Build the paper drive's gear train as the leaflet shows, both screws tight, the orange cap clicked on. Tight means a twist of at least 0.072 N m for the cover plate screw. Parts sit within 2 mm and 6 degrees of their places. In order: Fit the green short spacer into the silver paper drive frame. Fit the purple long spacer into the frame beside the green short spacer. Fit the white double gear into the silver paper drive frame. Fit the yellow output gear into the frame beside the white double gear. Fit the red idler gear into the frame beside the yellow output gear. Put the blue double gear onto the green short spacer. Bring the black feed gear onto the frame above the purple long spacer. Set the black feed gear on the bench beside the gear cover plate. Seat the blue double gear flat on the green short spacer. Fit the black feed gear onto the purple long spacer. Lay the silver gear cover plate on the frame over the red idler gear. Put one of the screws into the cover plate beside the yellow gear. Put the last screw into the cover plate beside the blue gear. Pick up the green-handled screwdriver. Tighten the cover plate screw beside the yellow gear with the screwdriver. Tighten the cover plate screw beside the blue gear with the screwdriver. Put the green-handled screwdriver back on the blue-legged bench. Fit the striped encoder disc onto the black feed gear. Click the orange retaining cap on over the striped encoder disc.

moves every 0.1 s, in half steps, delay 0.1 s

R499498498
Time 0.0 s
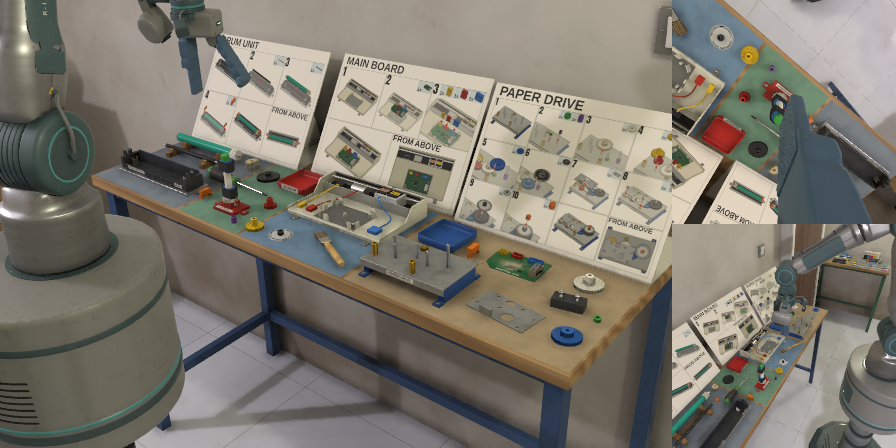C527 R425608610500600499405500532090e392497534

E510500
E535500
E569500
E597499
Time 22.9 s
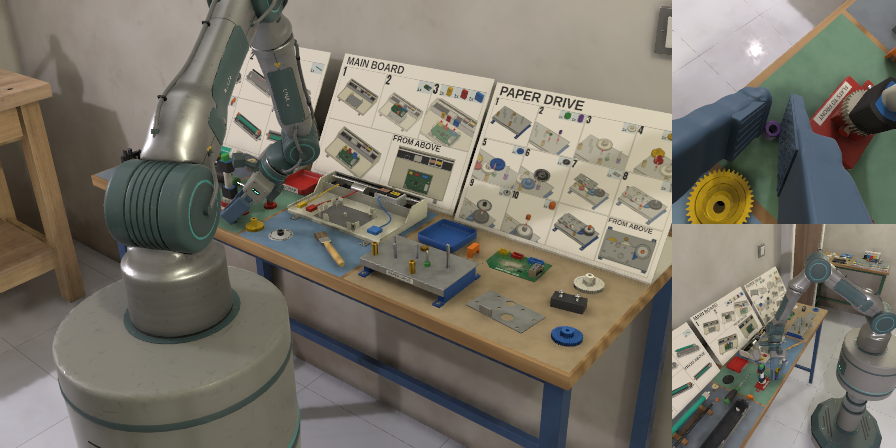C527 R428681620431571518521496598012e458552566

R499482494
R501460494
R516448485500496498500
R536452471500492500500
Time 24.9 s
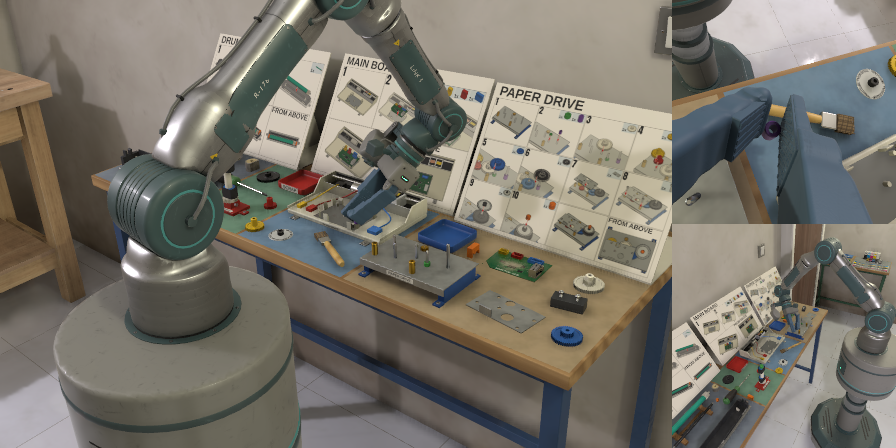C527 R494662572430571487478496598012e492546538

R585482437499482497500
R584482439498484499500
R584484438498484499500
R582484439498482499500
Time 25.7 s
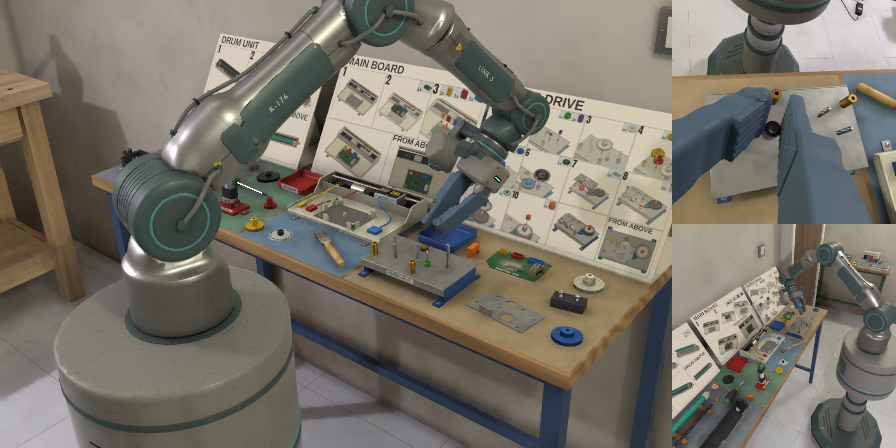C527 R532655546436571470455496589012e506554528

R503518495
hold
R497498498501498498500
hold
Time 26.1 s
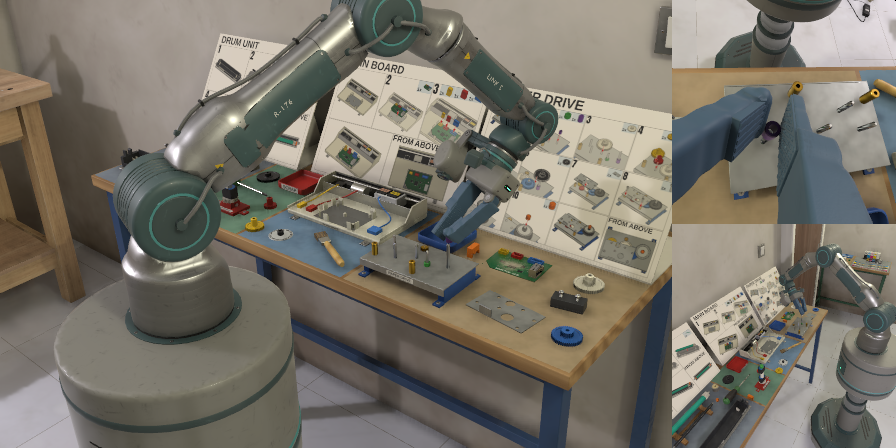C527 R535659544436571469454497589012e508557528

hold
R497498501
hold
hold
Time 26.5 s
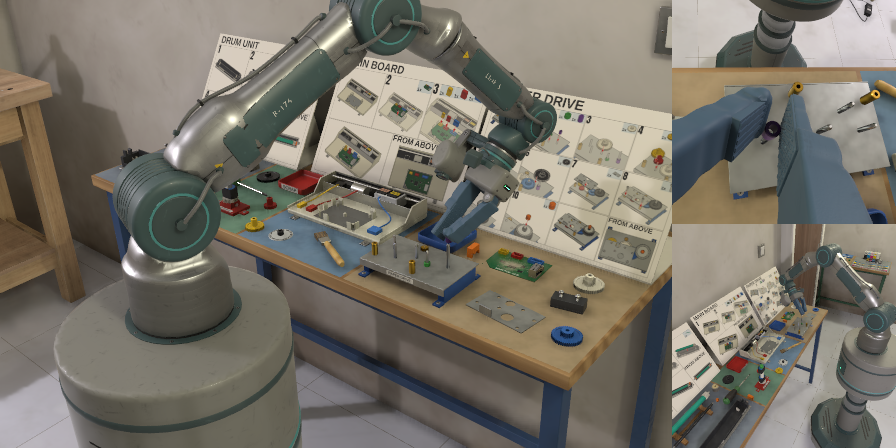C527 R534659544437571469453497588012e508556528

R496498500
hold
R496496500
hold
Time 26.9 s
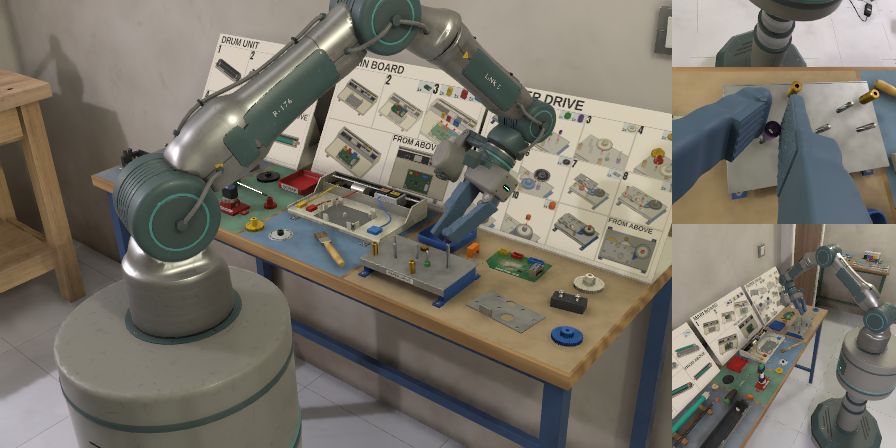C527 R534659544437571469453497588012e508556528

hold
R498504499502500501500
R497514498503500502500
R497522498
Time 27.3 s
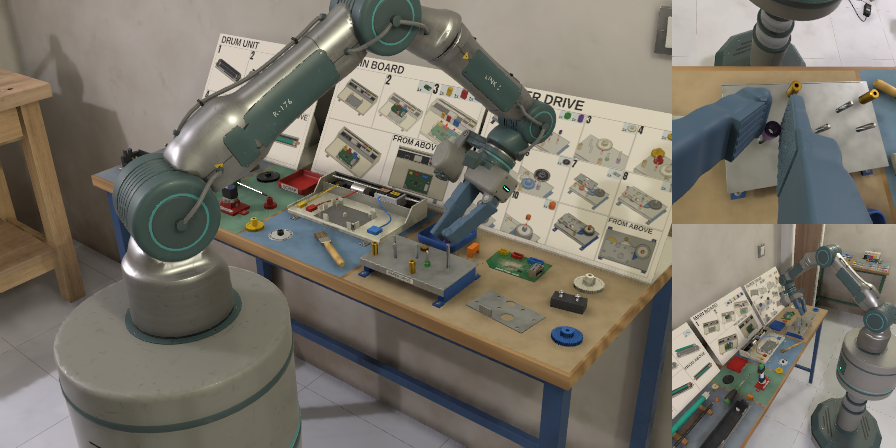C527 R534660544436571469453496588012e508556528

R497528498
R498532499
R498536499
R497534498
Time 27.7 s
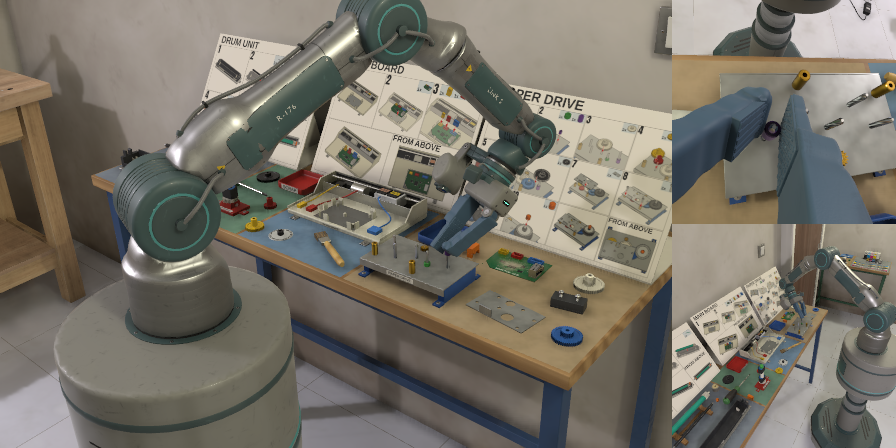C527 R534667544436571470453495588012e510560529

R496530500
R497518501
hold
hold
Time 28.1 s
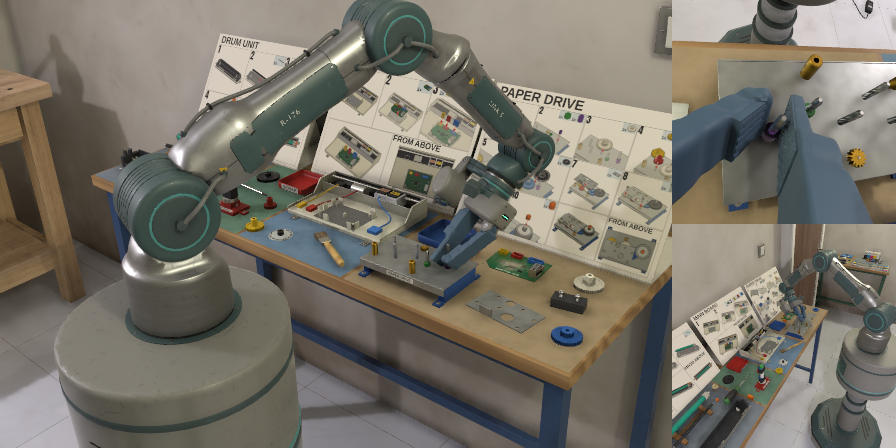C527 R534672544436571470453495588011e512564530

R497498501500500500505
hold
hold
hold
hold
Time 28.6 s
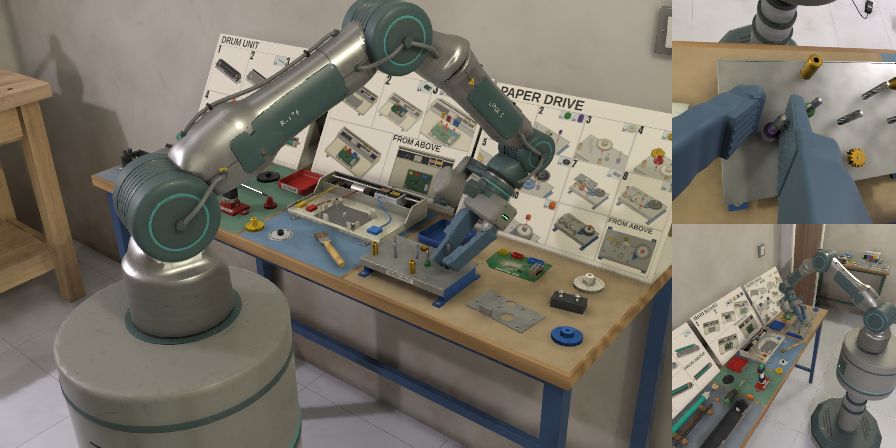C527 R534672544436570469453495588016e512565530

hold
R497480501
R496458502
R496438500
R499430497500498500519
